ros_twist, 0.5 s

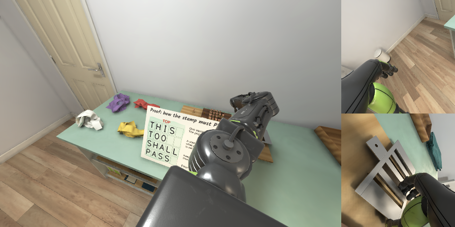R -110 -734 31, -3 37 -93, -98 -17 -4, 62, tips 15 10 124, 21 86 125, 4 88 125, -13 81 121, -28 82 109. L 524 267 374, 0 0 -100, -100 0 0, 96, tips 15 12 123, 21 -106 124, 4 -106 125, -13 -107 122, -28 -104 102. Base. Head -60 40. Camera 63 -76 614, 38 -66 -65, -87 -50 0

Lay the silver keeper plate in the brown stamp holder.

right_twist: {linear: {x: 0.000, y: 0.000, z: 0.015}, angular: {x: 0.00, y: 0.00, z: 0.00}}
right_gripper: {position: 0.047}
right_thumb: {thumb_x: 0.000, thumb_y: 0.000, thumb_z: 0.000}
right_index: {index_x: 0.000, index_y: 0.000, index_z: 0.000}
right_middle: {middle_x: 0.000, middle_y: 0.000, middle_z: 0.000}
right_ring: {ring_x: 0.000, ring_y: 0.000, ring_z: 0.000}
right_little: {little_x: 0.000, little_y: 0.000, little_z: 0.000}
left_twist: {linear: {x: 0.000, y: 0.000, z: 0.000}, angular: {x: 0.00, y: 0.00, z: 0.00}}
left_gripper: {position: 0.096}
left_thumb: {thumb_x: 0.000, thumb_y: 0.000, thumb_z: 0.000}
left_index: {index_x: 0.000, index_y: 0.000, index_z: 0.000}
left_middle: {middle_x: 0.000, middle_y: 0.000, middle_z: 0.000}
left_ring: {ring_x: 0.000, ring_y: 0.000, ring_z: 0.000}
left_little: {little_x: 0.000, little_y: 0.000, little_z: 0.000}
cmd_vel: {linear: {x: 0.000, y: 0.000}, angular: {z: 0.000}}
head: {pan: 0.00, tilt: 0.00}
